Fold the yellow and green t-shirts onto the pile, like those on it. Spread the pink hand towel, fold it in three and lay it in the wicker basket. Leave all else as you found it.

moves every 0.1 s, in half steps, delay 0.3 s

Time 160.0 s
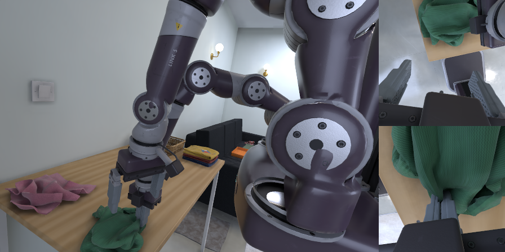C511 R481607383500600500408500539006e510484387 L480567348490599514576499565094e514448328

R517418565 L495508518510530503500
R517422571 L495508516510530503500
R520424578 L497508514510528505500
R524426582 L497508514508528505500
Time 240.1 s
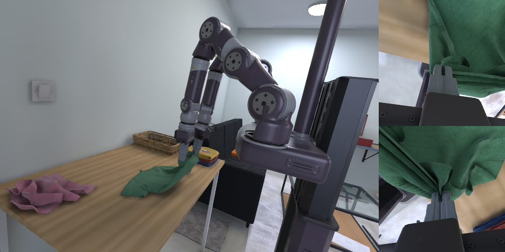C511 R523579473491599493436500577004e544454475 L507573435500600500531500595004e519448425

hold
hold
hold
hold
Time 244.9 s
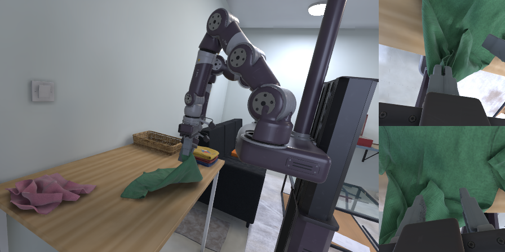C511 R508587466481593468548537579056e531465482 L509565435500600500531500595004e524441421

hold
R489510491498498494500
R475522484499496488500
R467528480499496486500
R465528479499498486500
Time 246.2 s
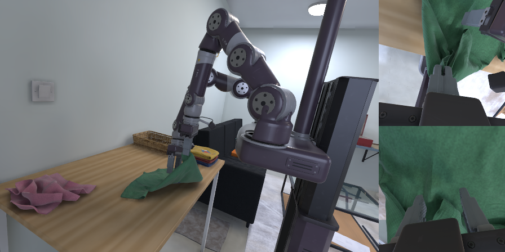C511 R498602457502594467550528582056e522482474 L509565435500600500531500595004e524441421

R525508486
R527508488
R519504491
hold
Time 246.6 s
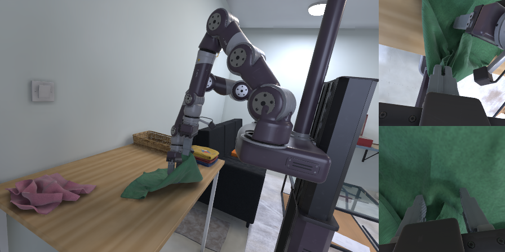C511 R501606453505594466550527582056e521486471 L509565435500600500531500595004e524441421

hold
L502498500
hold
hold
hold
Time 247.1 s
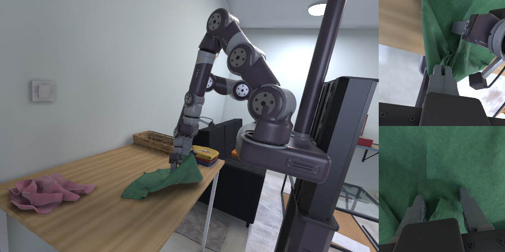C511 R503607452505594466550527582056e521486471 L509565435500600500531500595004e524441421

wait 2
R502498500502500500493
hold
R502498500500500500493
hold
R502500500500500500493
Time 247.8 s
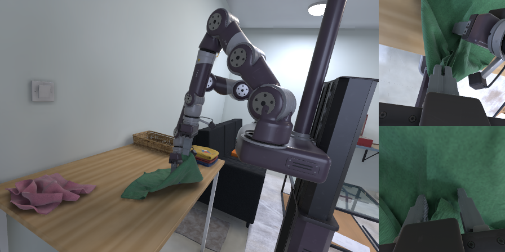C511 R503607452505594467550526582049e521486470 L509565435500600500531500595004e524441421

hold
R502498498500500502493
hold
R502498500500500500493
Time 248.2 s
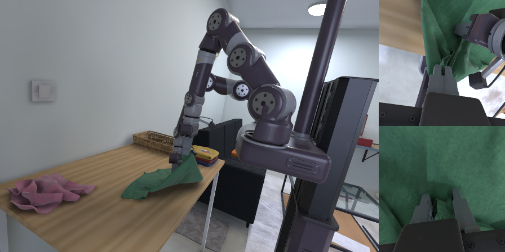C511 R503607453505594467550526582035e521486470 L509565435500600500531500595004e524441421

hold
R502498500500500500493
hold
R502498498500500500495
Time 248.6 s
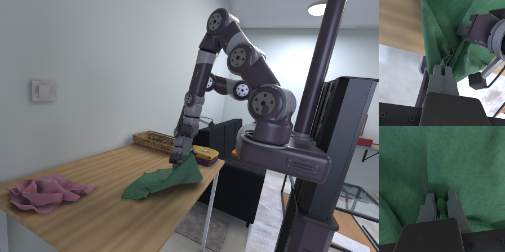C511 R503607453505594467550527582021e521486471 L509565435500600500531500595004e524441421

hold
R502498500500500500497
hold
hold
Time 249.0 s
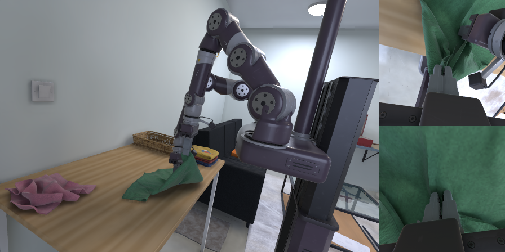C511 R503607452505594466550527582008e521486470 L509565435500600500531500595004e524441421

R502500498
hold
hold
R502498500
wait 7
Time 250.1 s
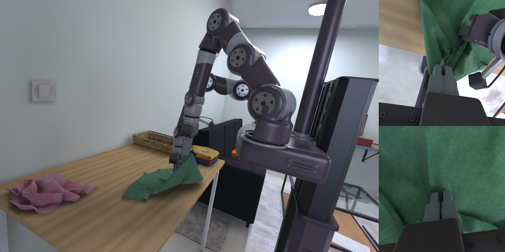C511 R503607452505594466550527582007e521486470 L509565435500600500531500595004e524441421

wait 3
R511480513504502502500
R520460528508502503500
R525450536508504503500
R525450536508504503500
R525450536510504503500
R525450536510502501500
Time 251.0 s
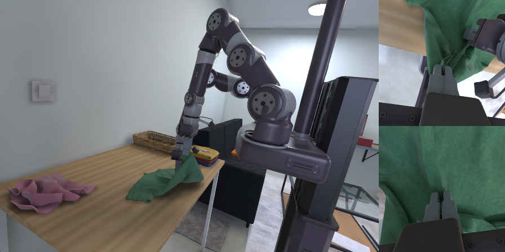C511 R506600457503595470551524582007e523478473 L509565435500600500531500595004e524441421

R530450534510504501500
R532448530512504501500
R534446529514506501500
R534446531514506501500
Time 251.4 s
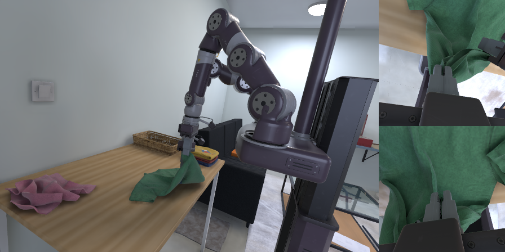C511 R511590464500597476553520582007e527467476 L509565435500600500531500595004e524441421

R534448531514506501500
R536450529514506499500
R533450520514506497500
R529450514514506497500
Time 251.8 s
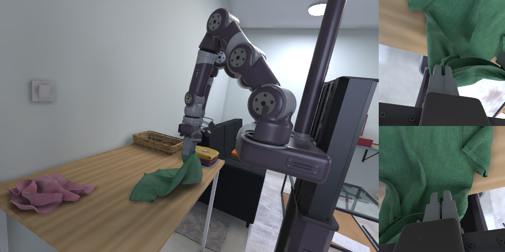C511 R517579471498599485557513581007e534454477 L509565435500600500531500595004e524441421

R529450510516506497500
R527452508516506497500
R518470505
hold
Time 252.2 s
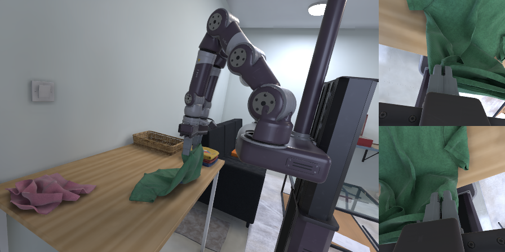C511 R523569475499600495560504580007e542444474 L509565435500600500531500595004e524441421

R502498502
hold
hold
hold
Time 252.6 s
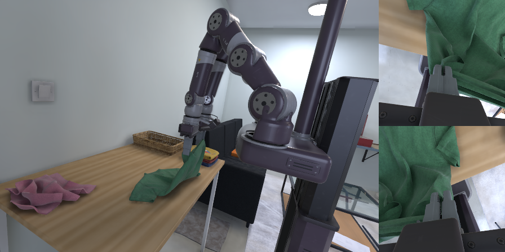C511 R525565475500600500562500579007e545441473 L509565435500600500531500595004e524441421

hold
L502498498500500500540
L500498498500500500540
L500498498500500500540
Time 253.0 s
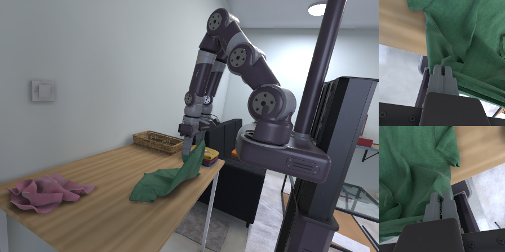C511 R525565475500600500562500579007e545441473 L509565435500600500531500595004e524441421

L502498500500500500512
hold
hold
hold
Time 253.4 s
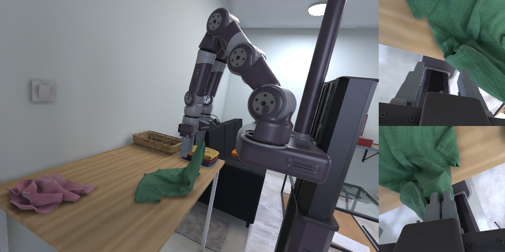C511 R525565476500600500561500579007e545441473 L509565435500600500531500595056e524441420

L500500498
hold
hold
hold
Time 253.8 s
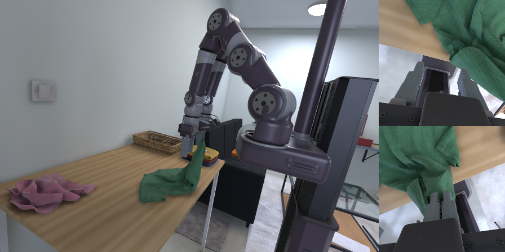C511 R525565476500600500561500579007e545441473 L509565435500600500531500595056e524441420

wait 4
R498476498 L484486473508500499500
R494452498 L468476446518500495500
R492438495 L463492433523500492500
R492438493e528480498 L469516436523500492500e463522423
R492440497e541470493 L468528440523500494500e467538423
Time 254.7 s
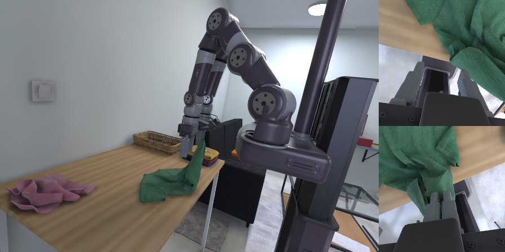C511 R524562476500600500561500579007e548437473 L506563432501600504531496595056e521438414

R494444500 L472532442522500496500
R498464498 L485524459514502497500
hold
R502500502 L504502500500500500500
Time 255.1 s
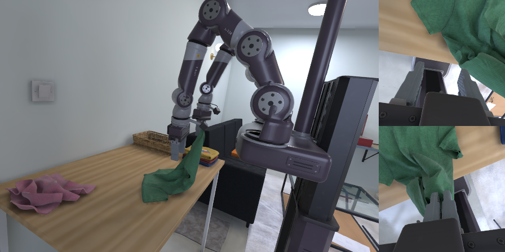C511 R522550475500600500561500579007e558431472 L499566419507598521529478593056e514444398

hold
L504498500
hold
hold
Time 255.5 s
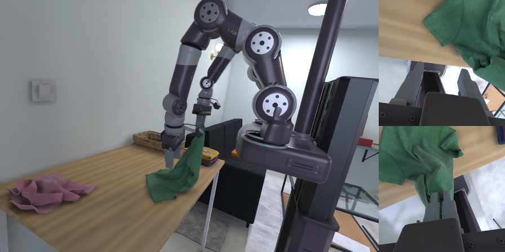C511 R521547475500600500561500579007e559430471 L497568416508597525530474592056e513445396

hold
hold
hold
hold
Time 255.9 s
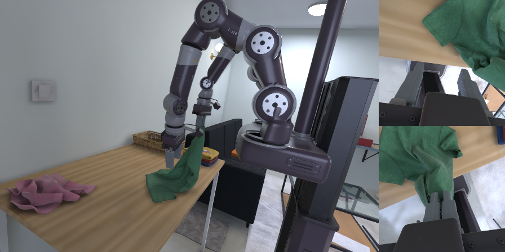C511 R522547475500600500561500579007e559430471 L498568416507597525530474592056e513445396

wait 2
R494488502504500502500 L498498504504514504500
R486480503506500506500 L491498507507526511500
R484476505505500508500 L489498509509532515500
R484476505505500508500 L489496507509532515500
R482474505506500506500 L489496507509532515500
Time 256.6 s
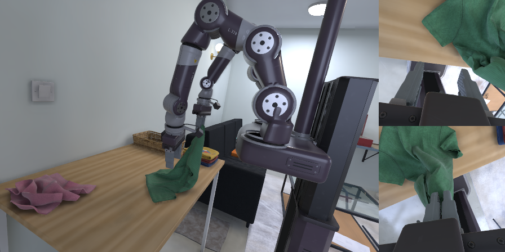C511 R520545475499600501562500579007e560429471 L497568416507596526536473589056e513446396

R482476505508500507500 L489498509509532513500
R482476505507500509500 L489498509509532513500
R484476505505500508500 L489496509509532515500
R484476505505500508500 L489496509509532515500
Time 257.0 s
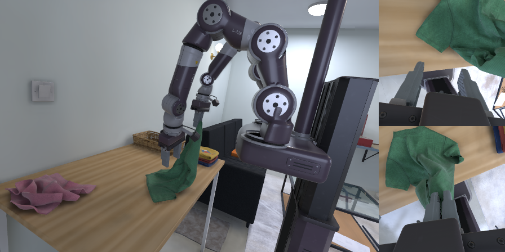C511 R517541476494600505562500579007e562428470 L495568418504595530556473579056e515447394

R486476505506500506500 L489496509509532515500
R484476503506500506500 L491498507509530513500
R482476503507500509500 L491498507509530513500
R482476505507500509500 L489496509511532515500
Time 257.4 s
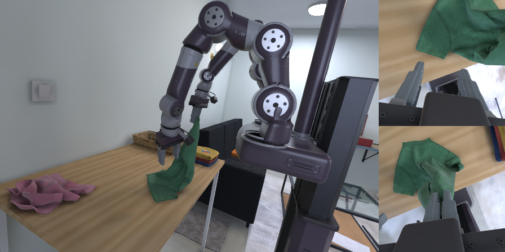C511 R512536477488599510562500579007e565426469 L492568420502593536577475559056e516449393

R484474505505500508500 L489496509511532515500
R484474505505500508500 L491498509509532513500
R484476505505500508500 L491498509509532513500
R484476505506500506500 L491496509509530515500
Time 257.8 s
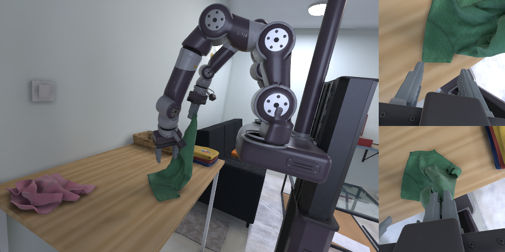C511 R508531478482597514562500579007e568425469 L489567422502591542590480538056e516452391

R484476505508500507500 L491496507509530515500
R484474505507500509500 L491496507509532515500
R484474505505500508500 L491498507509532515500
R484474505505500508500 L491498509509532513500e486512499
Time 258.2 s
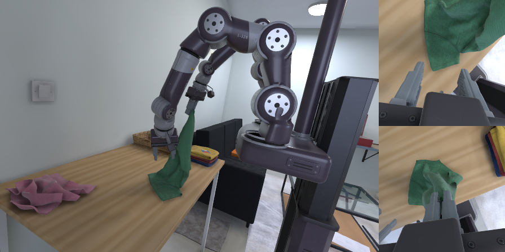C511 R504526479477596518562500579007e569425468 L487567423504588547598488515056e516454390

R484478505506500506500 L491496507509530513500e486508499
R490486503504500504500 L496496506505518508500
L500498502
hold
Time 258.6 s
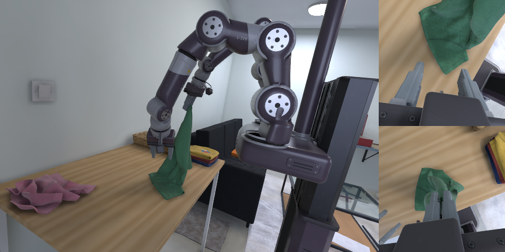C511 R501522480472594522561500579007e571424468 L485567425506586551600496494056e514456390

hold
hold
hold
R504500500
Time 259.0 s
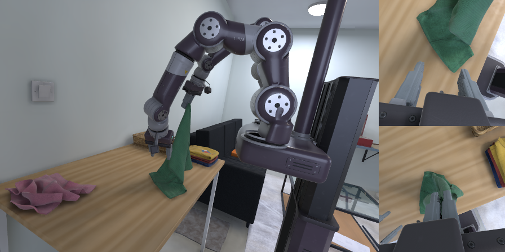C511 R499520480471593523561500579007e571424468 L484567425507585552599500486056e513457390

hold
hold
hold
hold
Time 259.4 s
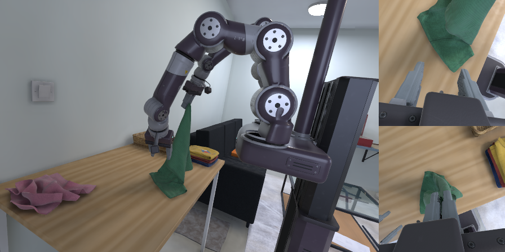C511 R499521480471593523561500579007e571424468 L484567425507585552599500486056e513457390

hold
hold
hold
hold
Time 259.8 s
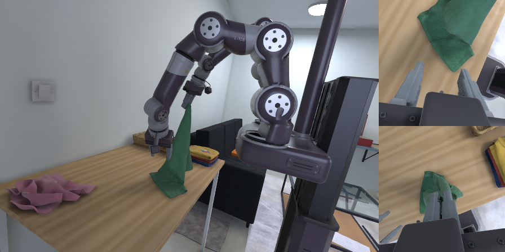C511 R499521480471593523561500579007e571424468 L484567425507585552599500486056e513457390

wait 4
L499506508494492494534
L497512518489482485500
L494516524485478481500
L494514522483478483500
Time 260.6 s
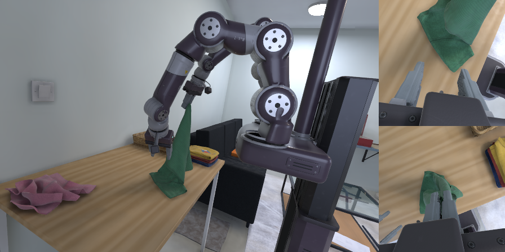C511 R499521480471593523561500579007e571424468 L484567425507585552599500486056e513457390

L494514522483478483500
L496514522485478483500
L496516522485478481500
L497514520485478481500
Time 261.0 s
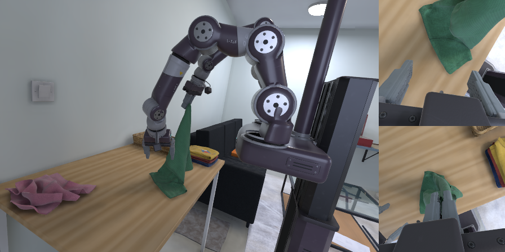C511 R499521480471593523561500579007e571424468 L483570430512589544599486503090e509458397

L494514522485478483500
L494514522485478483500
L496514522485476483500
L496514522485476483500
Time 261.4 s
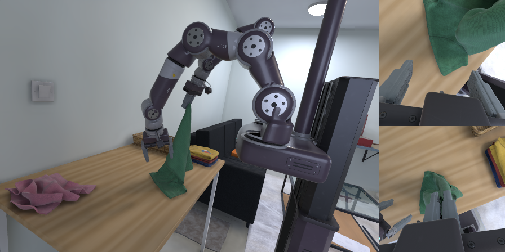C511 R499521480471593523561500579007e571424468 L481574434518591537594473521090e505462402

L496514522485478481500
L496512522485478481500
L496512522485478483500
L496514522485478483500
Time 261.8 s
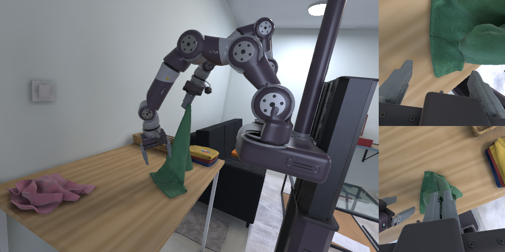C511 R499521480471593523561500579007e571424468 L480577439524592530585465539090e501467408

L496514522485478483500
L498514522485478483500
L500516524487474485500
L506520529489472487500
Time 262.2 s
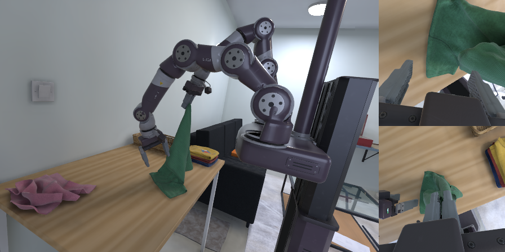C511 R499521480471593523561500579007e571424468 L479580444533591524572459556090e498473412

L508522531491472489500
L510522529491472489500
L508520529491472489500
L508520531489472489500
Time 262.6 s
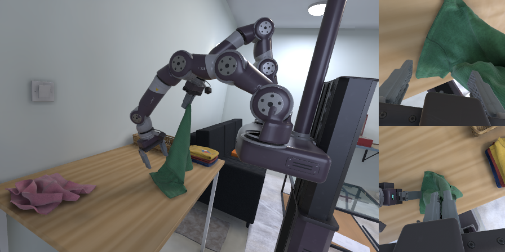C511 R499521480471593523561500579007e571424468 L479584449538590522556458572090e497481416

L508522529489472489500
L508522529491472489500
Re498500498 L508522529491472489500e495528518
Re500500500 L506520529491474491500e493522520
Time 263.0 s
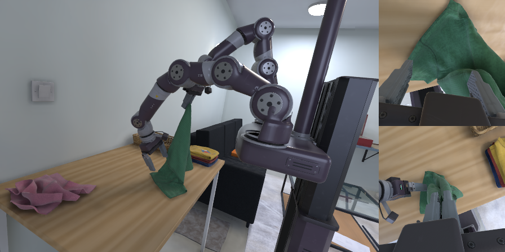C511 R500521480471593523561500579007e571424468 L480589455541588523539460583090e497485419

L505512516494484496500e495514512
L504504506498494498500e498508502
hold
hold
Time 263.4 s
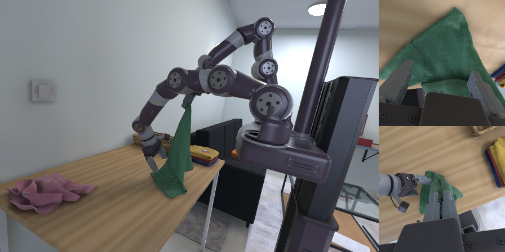C511 R500521480471593523561500579007e571424468 L481594461543587525517465592090e496492423

L502498498
R502498500
hold
hold
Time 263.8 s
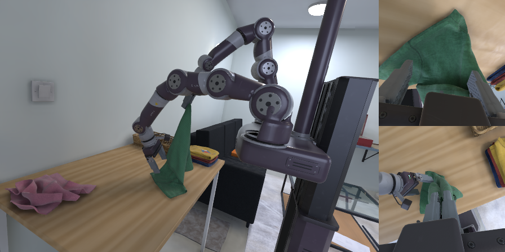C511 R500521480471593523561500579007e571424468 L481594461543587525516465592090e496492423

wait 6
L501500512502500504493
L500500524501500508500
L500500530501500510493
L502502532501500510500
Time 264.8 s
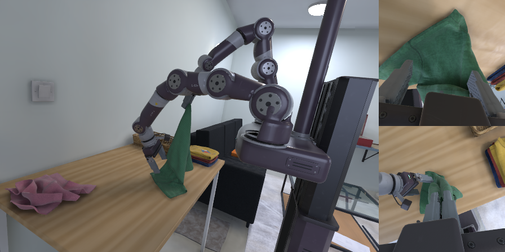C511 R499521480471593523561500579007e571424468 L481594462543587525516465592088e496492423

L518502535499502508500
L532502532498502504500
L541500515
L543500493
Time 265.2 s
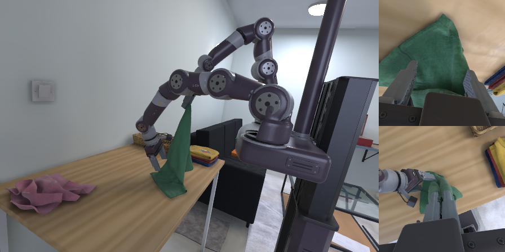C511 R500521480471593523561500579007e571424468 L481595468537589526518466592076e499492428

L543500481500500500497
L539498481
L527498488
hold
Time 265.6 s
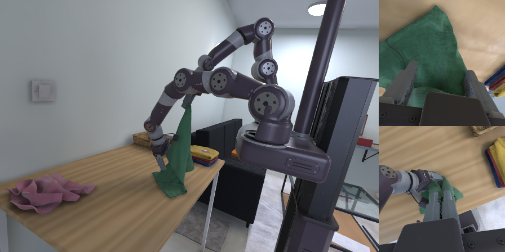C511 R500521481471593523561500579007e571424468 L488595471537590524519467592076e501489430

hold
hold
hold
hold
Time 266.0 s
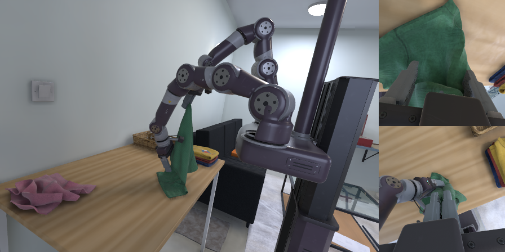C511 R500521480471593523561500579007e571424468 L493596468537590524519467592073e503486430

hold
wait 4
L497494490500500500493
L491490481
L490490477
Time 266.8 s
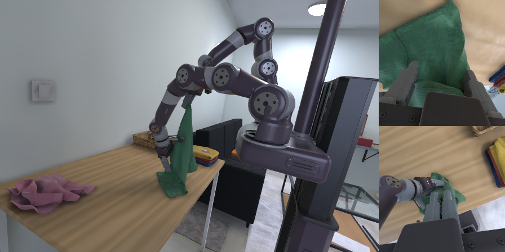C511 R500521481471593523561500579007e571424468 L493595468537590524519467592073e503486430

L491494479500500500493
L495496486
L499498492500500500493
hold
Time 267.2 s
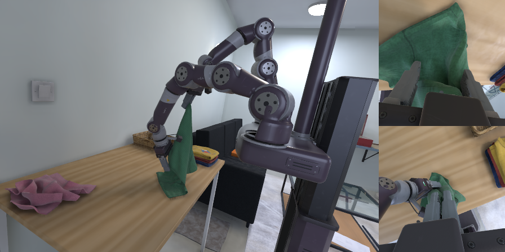C511 R500521480471593523561500579007e571424468 L491594465537590524519467592059e501484428

L502498498500500500493
L502498500
L502498500500500502493
hold
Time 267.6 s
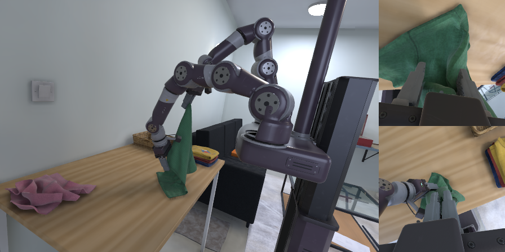C511 R500521481471593523561500579007e571424468 L491594464537590524519467592045e501484427

L502498498500500500493
hold
L500498500500500500493
hold
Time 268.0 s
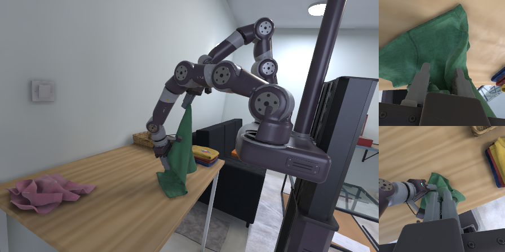C511 R500521480471593523561500579007e571424468 L491594464537590524520467592031e501484427

L502498498500500500493
hold
L502498498500500500493
hold
